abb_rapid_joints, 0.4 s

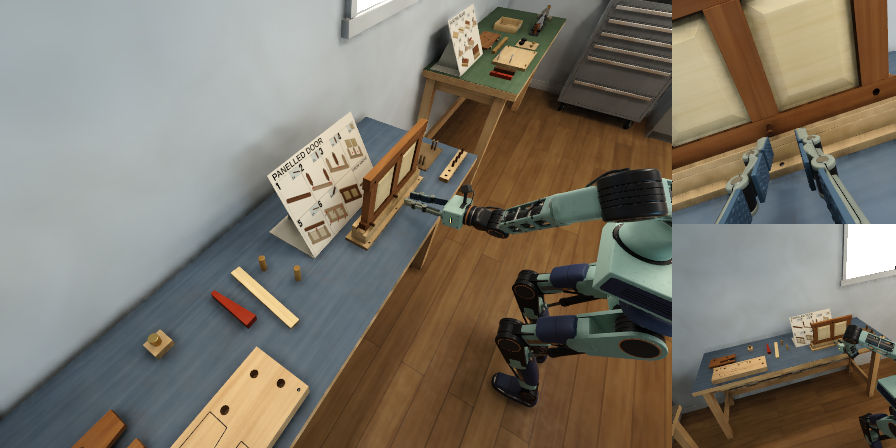R joints -59 63 -39 121 31 -54 -150, 653 140 72, 97 -6 -23, -7 -100 -4, 30. Torso joints 308. Base. Camera 426 953 835, 37 -56 -74, -83 -56 1
MoveAbsJ [-59.3,62.7,-39.0,120.6,31.1,-53.8,-149.8], vmax, fine, tool0;
g_MoveTo 30.2;
Set_torso [307.7];
Set_base [0.0,0.0,0.0];

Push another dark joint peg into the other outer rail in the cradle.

MoveAbsJ [-54.1,47.5,-40.1,125.1,23.7,-33.7,-147.6], vmax, fine, tool0;
g_MoveTo 27.2;
Set_base [-0.2,0.0,0.0];
